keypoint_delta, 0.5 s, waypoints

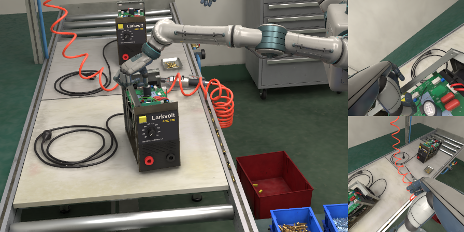R 114 550 2079, -19 81 -56, -49 41 77, 93, tips 15 -10 122, 21 103 119, 4 105 123, -13 105 119, -28 101 98. L -172 763 1769, -6 100 0, 97 6 24, 17, tips 17 -23 104, 17 -73 106, 7 -36 87, -9 -31 78, -18 -32 69. Camera 1802, -2 44 90, 100 4 0

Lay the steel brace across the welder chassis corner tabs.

L541449510482504496449485487t498513509i498488508m500500500r500500500l500500502
